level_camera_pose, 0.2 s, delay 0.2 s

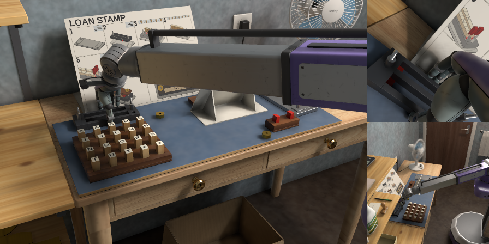R -219 537 973, 0 100 0, -44 0 90, 60, tips 16 7 123, 20 82 123, 4 82 123, -13 82 120, -28 76 107. Base. Camera 566, 1 50 87, 100 -1 0
R445634493500600500456500590060t500500500i500500500m500500500r500500500l500500500 B500500500

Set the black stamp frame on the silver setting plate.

R448621494500600500462500592045t501535492i500478497m500488498r500494500
